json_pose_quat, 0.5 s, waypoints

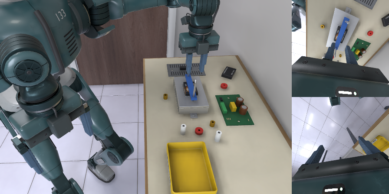R 390 -144 946, 0 0 -100, 0 100 0, 110. L 405 329 898, 1 -1 -100, 64 77 0, 33. Base. Camera 710 -232 1325, -52 54 -66, 74 67 -3
{"right": {"position": [0.390, -0.144, 0.946], "rotation": [0.000, 0.000, 1.000, 0.002], "gripper": 0.110}, "left": {"position": [0.405, 0.329, 0.898], "rotation": [0.007, 0.341, 0.940, -0.001], "gripper": 0.033}, "base": [0.000, 0.000, 0.000]}

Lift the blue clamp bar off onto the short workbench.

{"right": {"position": [0.391, -0.144, 0.946]}, "left": {"position": [0.395, 0.333, 0.823], "rotation": [0.002, 0.398, 0.917, -0.002]}}
